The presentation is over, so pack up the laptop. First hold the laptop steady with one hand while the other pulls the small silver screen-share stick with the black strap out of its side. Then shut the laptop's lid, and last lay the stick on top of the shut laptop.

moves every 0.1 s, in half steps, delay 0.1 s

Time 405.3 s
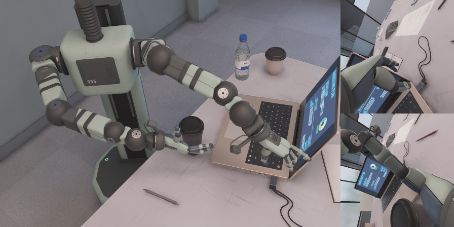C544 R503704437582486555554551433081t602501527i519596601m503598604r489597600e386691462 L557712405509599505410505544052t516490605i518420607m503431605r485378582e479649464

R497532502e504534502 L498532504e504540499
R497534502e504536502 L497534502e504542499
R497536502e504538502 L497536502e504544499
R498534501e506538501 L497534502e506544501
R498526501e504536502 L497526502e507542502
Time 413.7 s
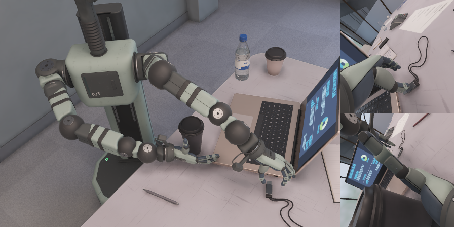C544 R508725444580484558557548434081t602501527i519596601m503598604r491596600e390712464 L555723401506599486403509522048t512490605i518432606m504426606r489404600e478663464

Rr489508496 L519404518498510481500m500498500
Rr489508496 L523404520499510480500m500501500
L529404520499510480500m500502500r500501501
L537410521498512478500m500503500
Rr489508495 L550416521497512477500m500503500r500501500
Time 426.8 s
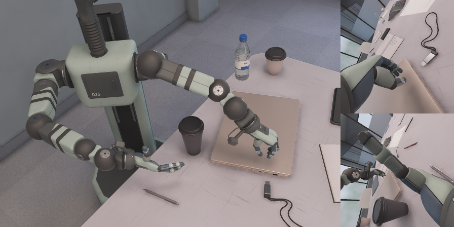C544 R479708425581486557555551434081t602501527i519596601m503598604r489598599e367700457 L553724424500600500403500525016t513475604i518446605m503446605r489446602e469655469

L491508433500496500500t500509500i500491500r500491500
L491508431499496498500
L492512438
L492516448500498500500
L495524465498498501500
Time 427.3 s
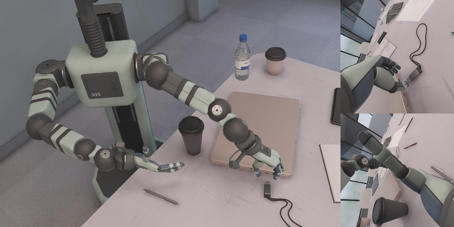C544 R479708424581486557555551434081t602501527i519596601m503598604r489598599e367700457 L551728406500600500402500522036t513485604i518436605m503436605r489435602e475663464

L498532484
L496534495
L497532500
L498526501
L500522503
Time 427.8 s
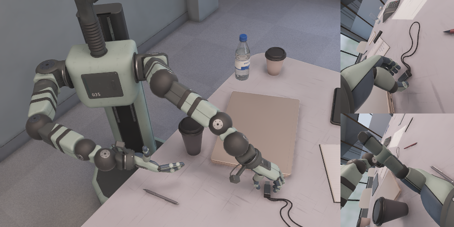C544 R479708424581486557555551434081t602501527i519596601m503598604r489598599e367700457 L551736402500600500402500521037t513485604i518436605m503436605r489435602e478669461

L498518504
L497516502
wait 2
Lm501499500
hold
Lt500498500i500501500m500501500r500501500
Lt500495500i500505500m500505500r500505500
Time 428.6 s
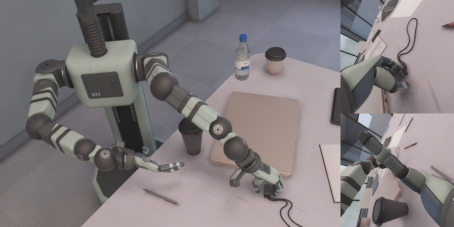C544 R479708425581486557555551434081t602501527i519596601m503598604r489598599e367700457 L551741402500600500402500521037t513485604i518436605m504436605r489435602e478672460

L500502503t500491500i500508500m500509500r500508500
Lt500489500i500510500m500511500r500510500
Lt500490500i500511500m500511500r500511500
Lt500491500i500504500m500504500r500505500
Lt500501500i500504500m500499500r500505500
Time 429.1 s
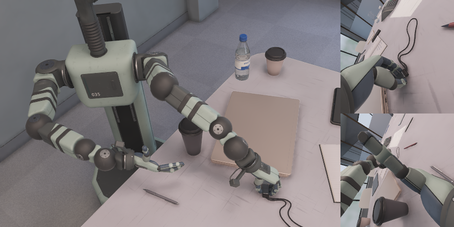C544 R479708425581486557555551434081t602501527i519596601m503598604r489598599e367700457 L551740402500600499402500521017t513477605i518447605m503448606r489448602e478672460

L498504501t501487496i499506498m500504498r500504500
Lt503474489i499514494m500509496r501505499
Lt505464481i499519491m500511495r501506498
Lt504466483
Lt503466483i500520491m501511496
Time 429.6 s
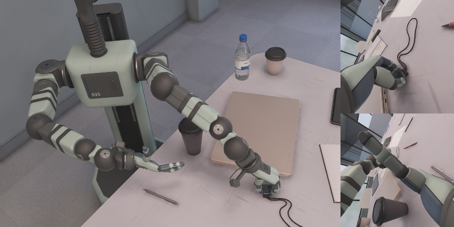C544 R479708425581486557555551434081t602501527i519596601m503598604r489598599e367700457 L551741402500600499402500521013t514474604i516448605m503449605r490451602e478672461

L498502504i501521491
Lt501467483m501510496
Lt500468484
Lt500469485i503520492m501509496
Lt499470486r500502499
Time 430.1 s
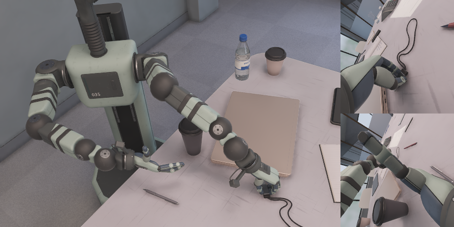C544 R479708424581486557555551434081t602501527i519596601m503598604r489598599e367700457 L551741402500600499402500521013t515474604i514448605m503450605r490453602e478672460

Lt499471486i500519492m501508496
Lt499471487i494514494m500507497
Lt500472488i495513495
Lt500473489
L499496506r501503499
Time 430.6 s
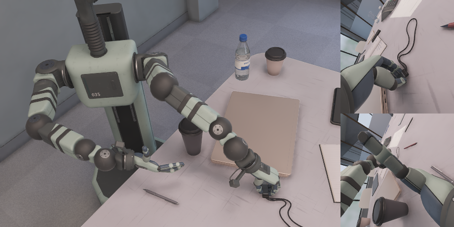C544 R479708424581486557555551434081t602501527i519596601m503598604r489598599e367700457 L551741402500600499402500521014t513476604i518449605m503450605r489451602e478672460

L499488506
L500472503
L497456502
L497440510
L499434521
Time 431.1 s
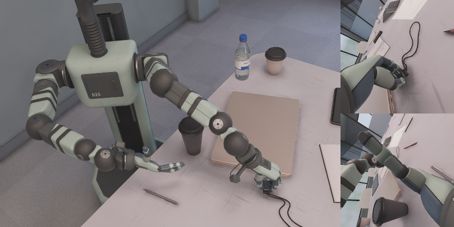C544 R479708424581486557555551434081t602501527i519596601m503598604r489598599e367700457 L551734403500600500402500521014t513476604i518449605m503449605r490450602e478669462

L501444550502502499500e480464516
L502460577502504499500e468460518
L505478596500504500500e466460519
L506492605500506500500e472466520
L507500609500506500500e478472520
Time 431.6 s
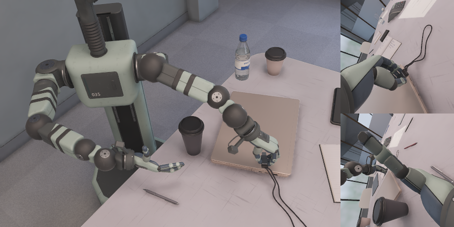C544 R479707425581486557555551434081t602501527i519596601m503598604r489598599e367700457 L552723421500600500403500524014t513476604i518449605m503449605r490450602e471657467

L506502610500504500500
L506500610501504502500
L506498610501506502500
L506500610500506500500
L506500610500506500500e513478523
